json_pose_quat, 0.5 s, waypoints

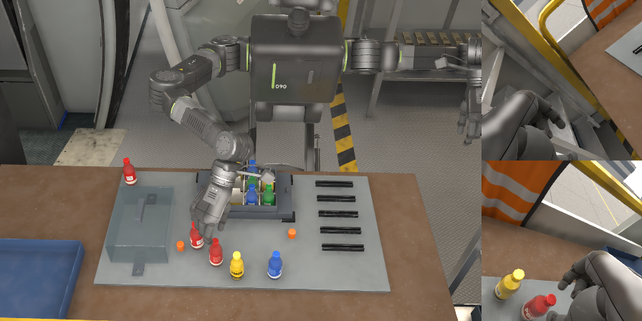R 681 -213 133, 4 -2 -100, 87 -49 5, 19, tips 15 23 124, 15 70 125, 7 44 74, -10 40 66, -21 39 60. L 402 432 211, 6 0 -100, -100 1 -6, 20, tips 15 -22 124, 15 -72 126, 7 -43 74, -10 -40 66, -21 -39 59. Base. Camera 1336 -132 1087, -69 -2 -73, -3 100 0
{"right": {"position": [0.681, -0.213, 0.133], "rotation": [0.019, 0.862, 0.506, 0.014], "gripper": 0.019, "thumb": [0.015, 0.023, 0.124], "index": [0.015, 0.070, 0.125], "middle": [0.007, 0.044, 0.074], "ring": [-0.010, 0.040, 0.066], "little": [-0.021, 0.039, 0.060]}, "left": {"position": [0.402, 0.432, 0.211], "rotation": [0.020, -0.705, 0.709, -0.022], "gripper": 0.020, "thumb": [0.015, -0.022, 0.124], "index": [0.015, -0.072, 0.126], "middle": [0.007, -0.043, 0.074], "ring": [-0.010, -0.040, 0.066], "little": [-0.021, -0.039, 0.059]}, "base": [0.000, 0.000, 0.000]}

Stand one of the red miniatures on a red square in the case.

{"right": {"position": [0.686, -0.214, 0.105], "rotation": [0.024, 0.867, 0.498, 0.014], "ring": [-0.010, 0.040, 0.065], "little": [-0.021, 0.039, 0.059]}, "left": {"rotation": [0.021, -0.705, 0.709, -0.022], "index": [0.016, -0.072, 0.125], "middle": [0.007, -0.044, 0.074], "ring": [-0.010, -0.040, 0.065], "little": [-0.022, -0.039, 0.059]}}
